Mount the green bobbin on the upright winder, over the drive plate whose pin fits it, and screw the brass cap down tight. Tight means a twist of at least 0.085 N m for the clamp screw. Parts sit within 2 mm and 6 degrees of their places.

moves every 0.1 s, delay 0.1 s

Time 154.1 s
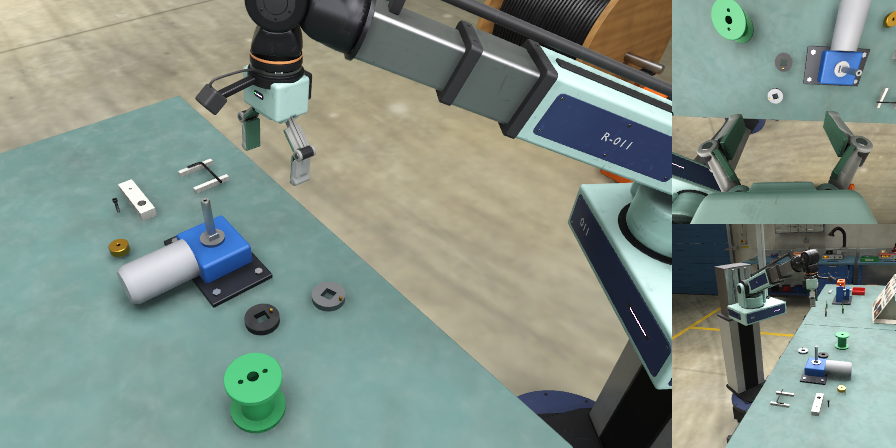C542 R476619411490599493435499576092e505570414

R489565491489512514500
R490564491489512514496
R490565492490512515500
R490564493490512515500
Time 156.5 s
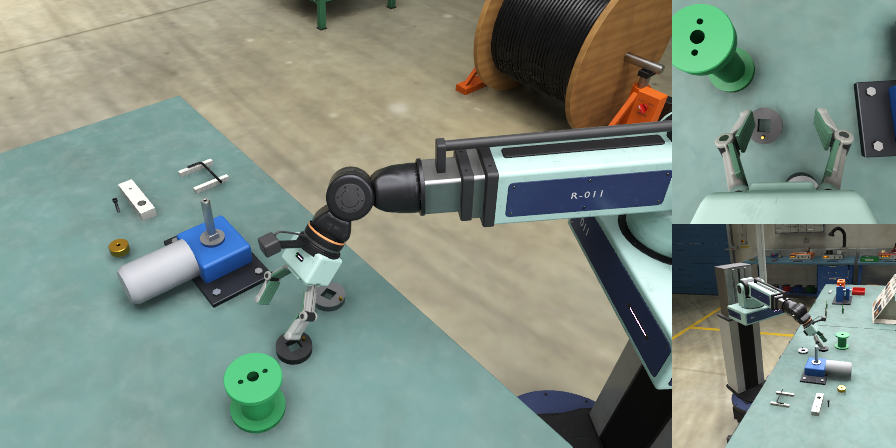C542 R476678394451579463439500579076e528630415

R511505490500489500500
hold
hold
hold
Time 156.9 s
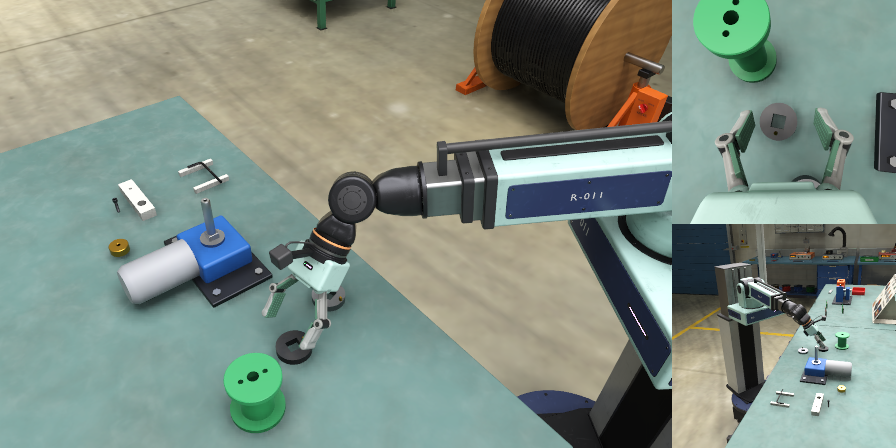C542 R479680391456579457430500571076e529632415

hold
R503507497
R505514494
R505519493
R503520496
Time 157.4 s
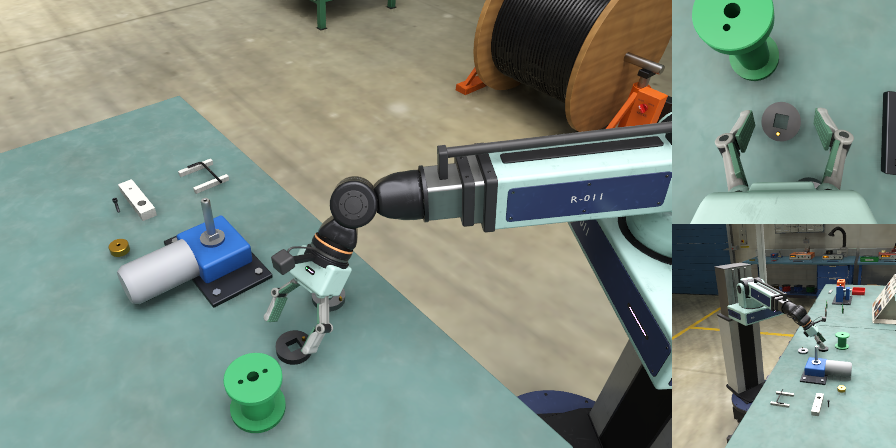C542 R480682390457579457430500571076e529633415

R501515498
R500509500
R500504500
hold
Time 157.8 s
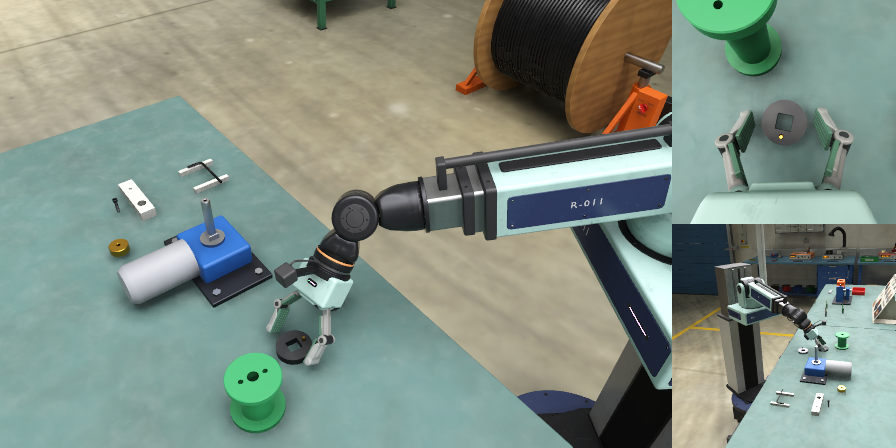C542 R480687389456579457430500571076e530637414

R500501500500500500460
R500500500500500500460
R500500500500500500460
R500500500500500500460
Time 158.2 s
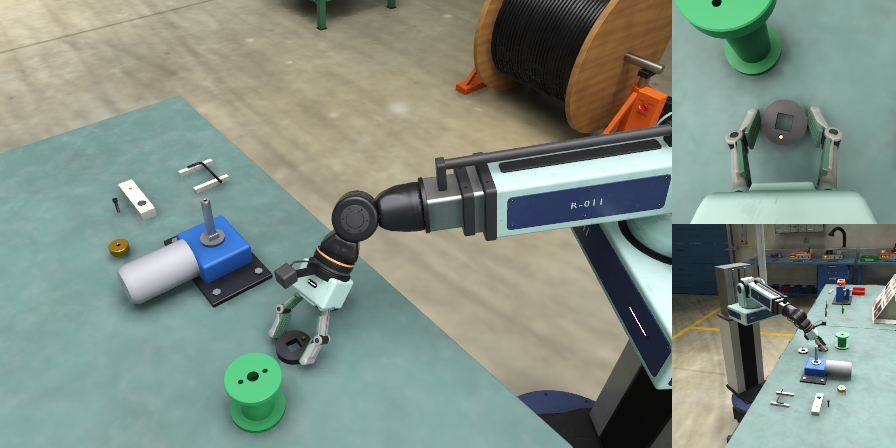C542 R480687389456579457430500571057e530638414

R500500500500500500490
R500500500500500500490
R500500500500500500490
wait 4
R499486501
R497472504500499500500
R490457513
R482451523500498500500
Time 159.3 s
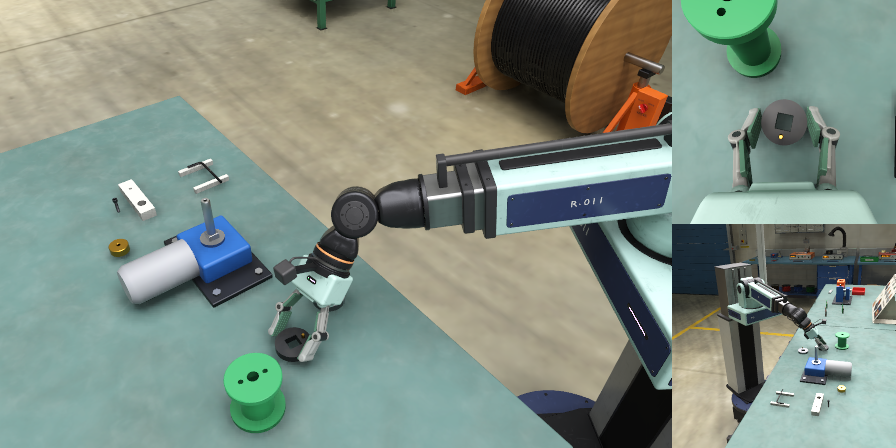C542 R480684389457579457430500571057e530635414

R473452534500498500500
R467457541500497500500
R464461545
R463463546500497500500
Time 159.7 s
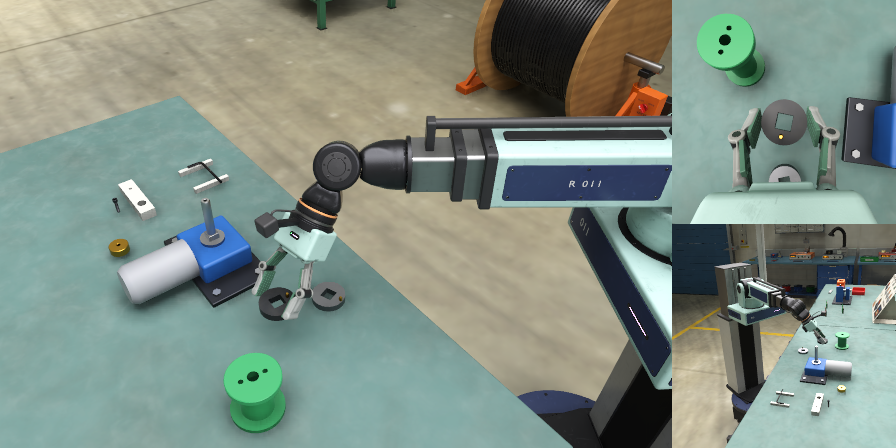C542 R473668399458579456428500569057e522623422

R463463547
R463463547500498500500
R463463548500498500500
R462465548500498501500
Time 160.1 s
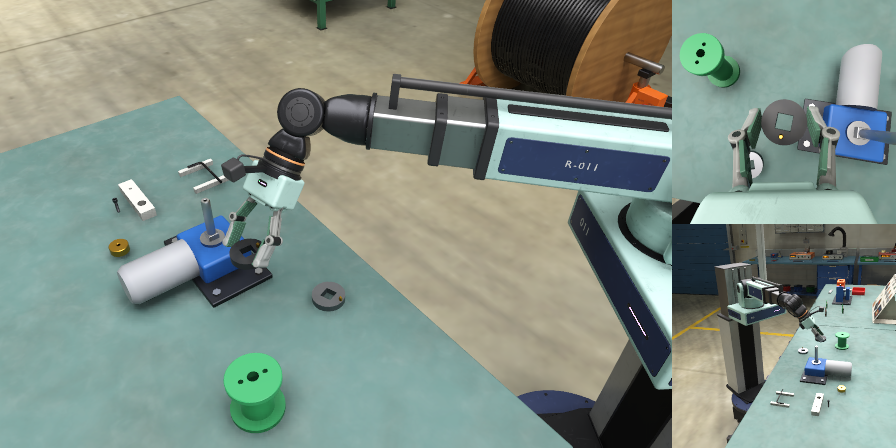C542 R461656414459579455426500567057e509613436

R461473549500497501500
R461484550
R466496544500498500500
R473504535
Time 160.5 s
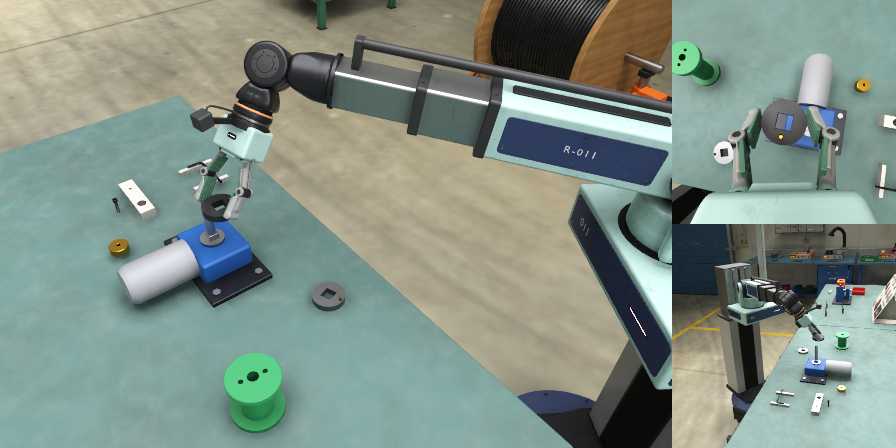C542 R449647430460579454424500565057e496605450

R484506521500499500500
hold
hold
hold
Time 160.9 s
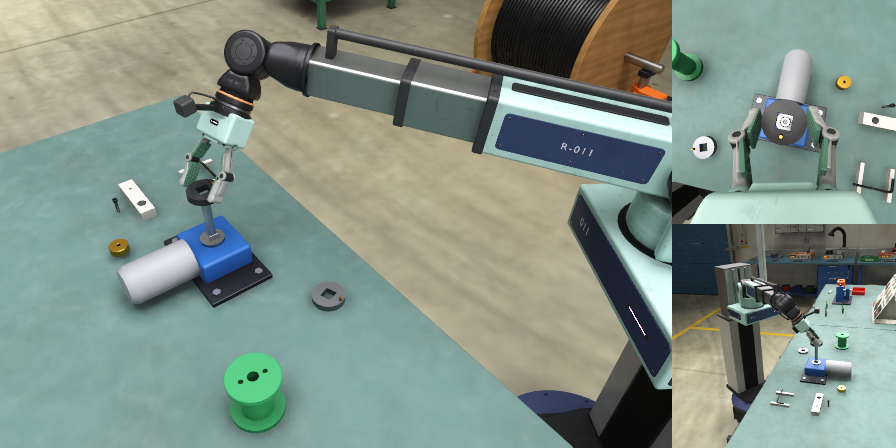C542 R442648440461579453423500564057e488606459

hold
R500511501500499500500
R500524501
R500537501
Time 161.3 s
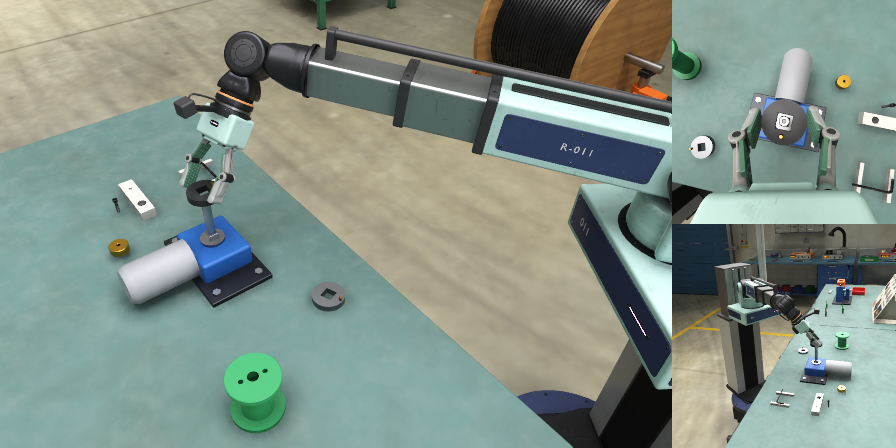C542 R442650440461579453423500564057e488606459

R500543501500499500500
R501542501
R501537501
R501525500
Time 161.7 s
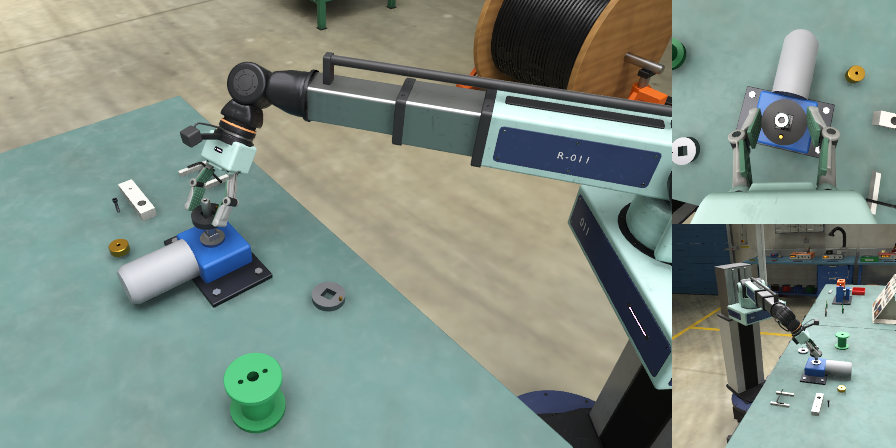C542 R442664440462579452422500563057e488617460

hold
hold
R500500500
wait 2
R500501500
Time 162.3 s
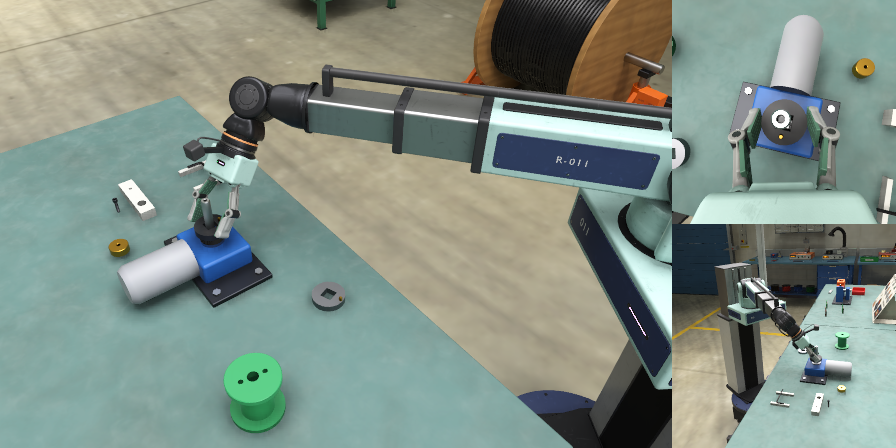C542 R442668440462579453422500563057e488623459

R500502500
R500504499
R500505499
R500505499
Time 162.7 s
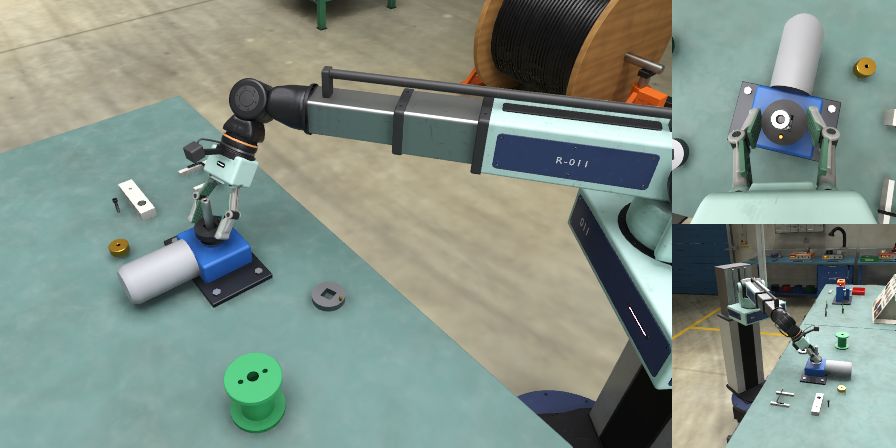C542 R442669440462579452422500563057e488623459

R500500500
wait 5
R501500500
R501499499
R500498498
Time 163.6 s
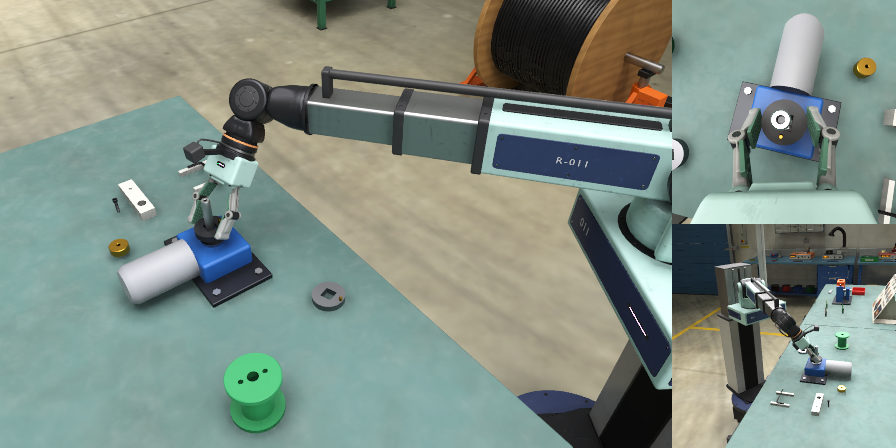C542 R442669440462579453422500563057e488624459

R500498498
hold
hold
hold
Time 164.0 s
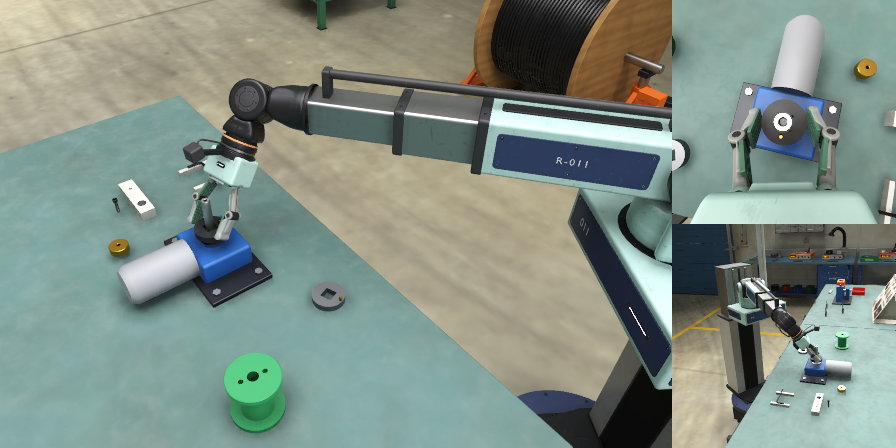C542 R442669439462579453422500563057e488623459

R500500500
R500502500
R500505500
R500506500
R500507500
R500507500
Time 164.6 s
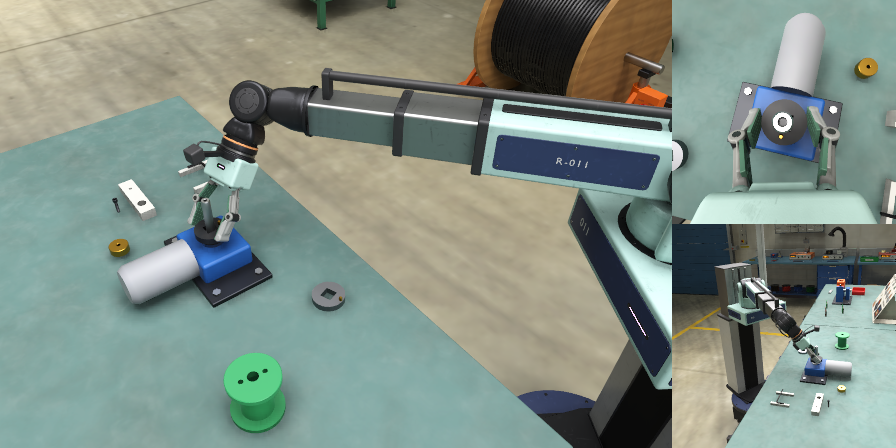C542 R442670439462579453422500563057e488624459

R500505500
R500503500
hold
hold
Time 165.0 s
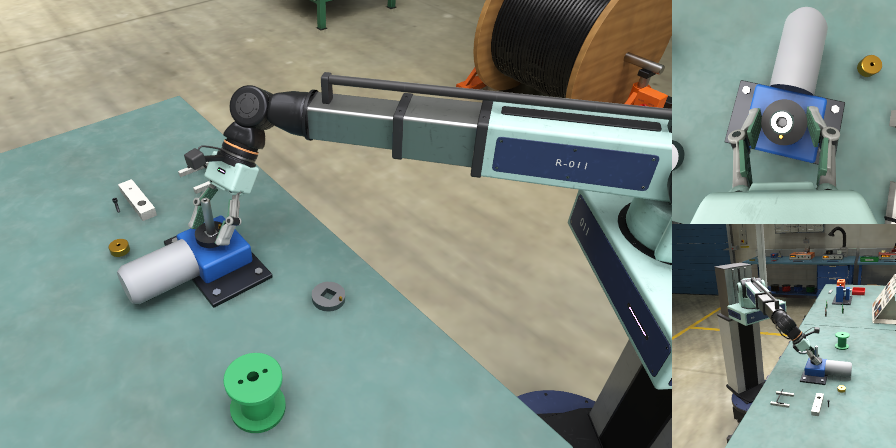C542 R442672439462579453422500563057e488626459

R500501500500500500515
R500501500500500500513
hold
hold
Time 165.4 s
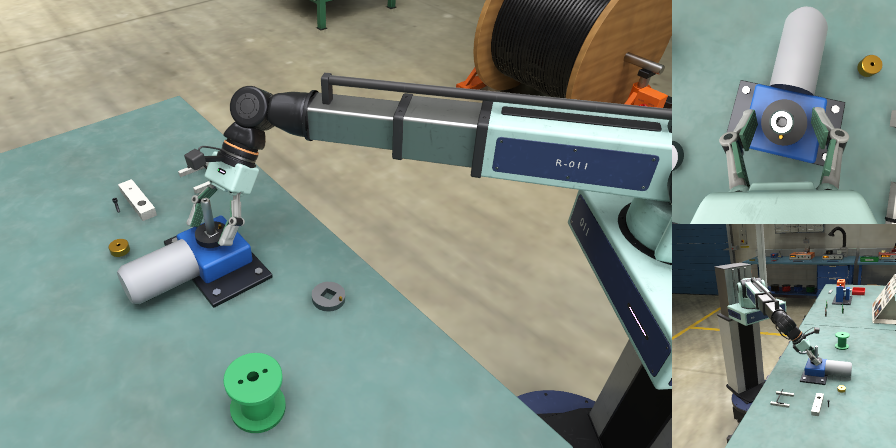C542 R442672439462579452422500563072e488626459

R500492500500501500500
R500478500500502500500
R501460499500503500500
R501444497500504500500
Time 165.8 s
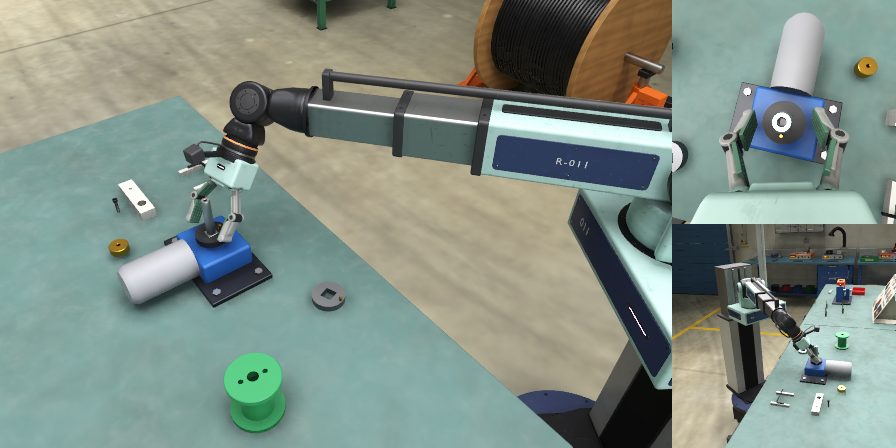C542 R442668439461579453423500564070e488624459

R503436491500505500500
R507434481500506500505
R512445467499508500507
R517461452499509501500
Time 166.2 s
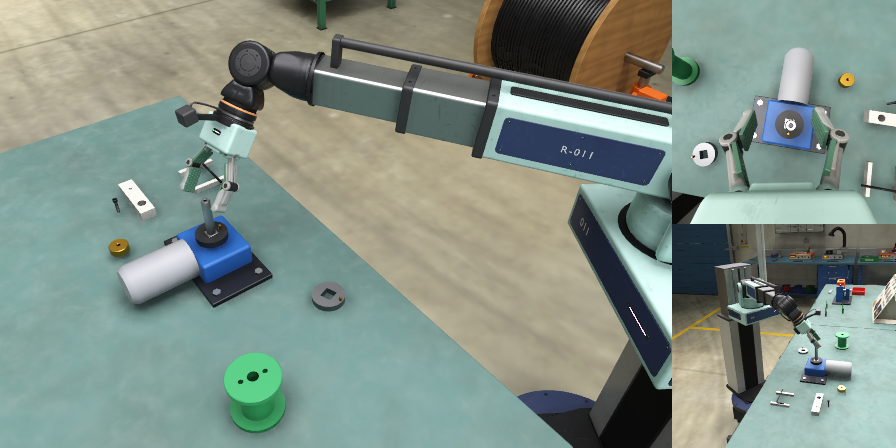C542 R443648436458579455427500568070e490608455

R520481441499509501511
R522500436499508501500
R522513435500508500504
R522523435500507500500
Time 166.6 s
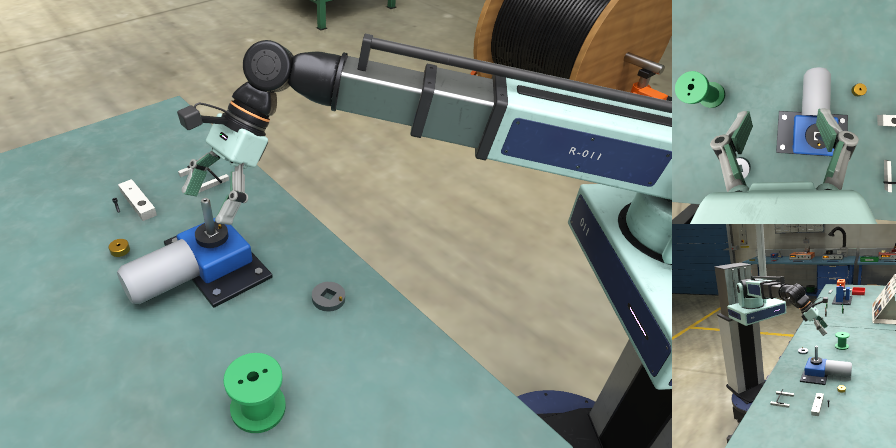C542 R449642417454579459434500575084e499601439

R522527436500507500504
R523529437499506500500
R523529437499506501504
R522528437499506501500
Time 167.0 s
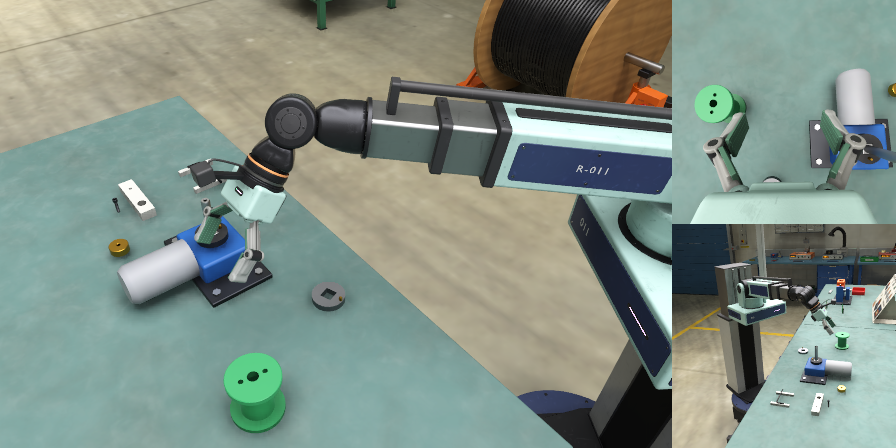C542 R456651396451579463440500580092e508608419

R522529437500506500500
R522529437500506500500
R520527443500505500500
R517522452500504500500
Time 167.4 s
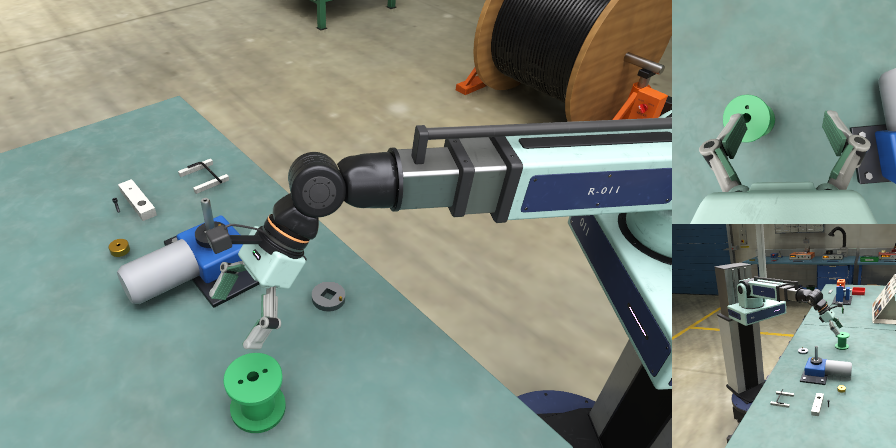C542 R463661375448578467446500584094e516616400

R512515467499503500500
R507508481
hold
R501501498500500500500
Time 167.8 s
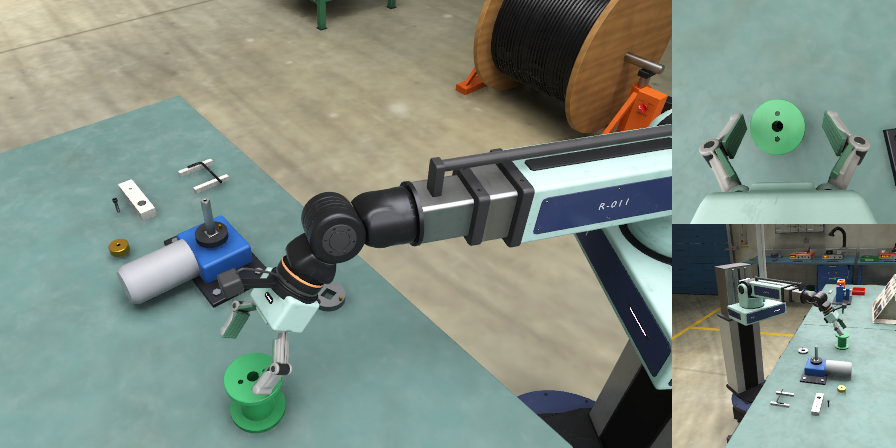C542 R466665364446578468449500586094e521621389

hold
hold
R503508498
R505515495
R505520495
